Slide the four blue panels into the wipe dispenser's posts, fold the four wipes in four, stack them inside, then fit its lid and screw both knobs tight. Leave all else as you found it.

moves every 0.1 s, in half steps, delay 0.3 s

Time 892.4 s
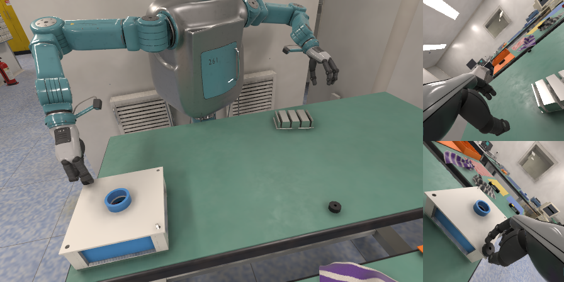C535 R409599361500600499529500404006t503531624i527560626m507544575e372529446 L599593472514594469463534586061t515491625i521415625m504415625e597548579

Ri497492498
Rt504498500i497503500
Rt502495500i498506500
Rt500495500i500505500
Rt493498500i506503500
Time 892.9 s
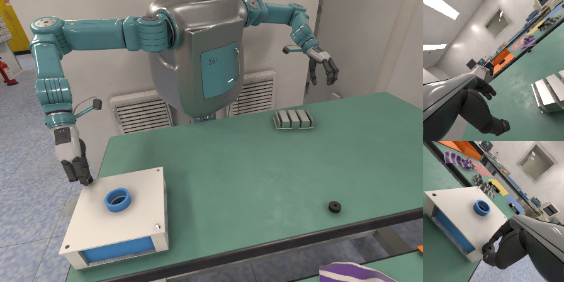C535 R408599361500600499529500404012t515527624i516565626m507544575e372529446 L599593472514594469463534586061t515491625i521415625m504415625e597548579

Rt486503500i513498500
Rt482507500i516493500
Rt487509500i512491500
Rt496509499i505491499
Rt504510499i497491498
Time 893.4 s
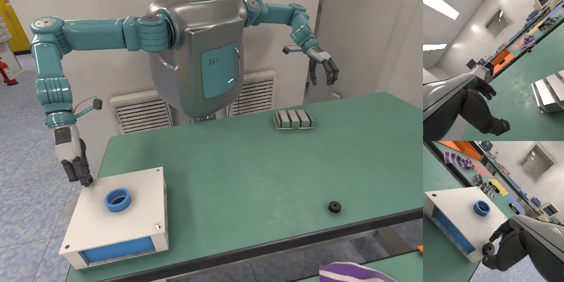C535 R409599361500600499529500404019t510523624i521570626m507545575e372529446 L599593472514594469463534586061t515491625i521415625m504415625e597548579

Rt508510499i494490498
Rt508506500i495494499
Rt508504500i496496499
Rt509504499i496496498
Rt510504499i494497498
